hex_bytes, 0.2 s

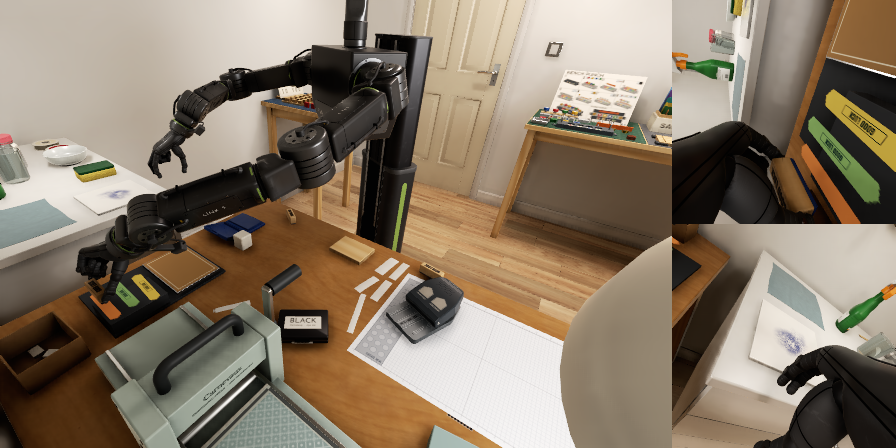R -473 387 884, 0 100 0, -85 0 -53, 54, tips 12 6 104, 20 72 105, 5 72 106, -9 34 55, -18 33 50. L -436 446 452, -34 82 -46, 80 0 -61, 35, tips 13 -8 105, 13 -73 106, 5 -37 53, -9 -36 47, -18 -36 43. Base. Camera 520, 2 53 85, 100 -4 0

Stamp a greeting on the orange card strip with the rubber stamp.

80080080080080080052B8008008008008008008008008008008008008008008008787FD8AC800800800C2C800800800800800800800800800800800800800800800800800800
